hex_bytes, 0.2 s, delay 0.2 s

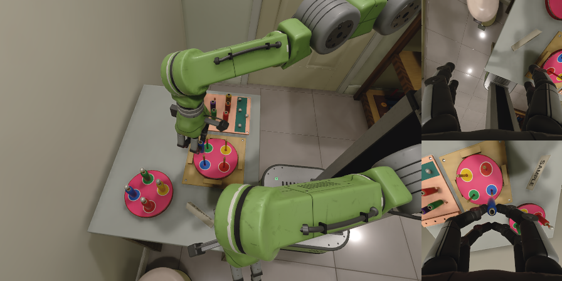R -48 546 321, -1 100 0, -35 0 -94, 10, tips 18 -13 146, 18 14 146, -18 5 143, -18 -6 143. L 49 532 57, 1 100 0, -26 0 96, 126, tips 18 74 147, 18 -74 147, -18 -74 147, -18 74 147. Base. Camera 696, -1 86 51, 100 1 0

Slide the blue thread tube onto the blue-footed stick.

80080188481F803801FFF800800800800800800800800800800800800800800800800800800000800800800800800800800800800800800800800800800
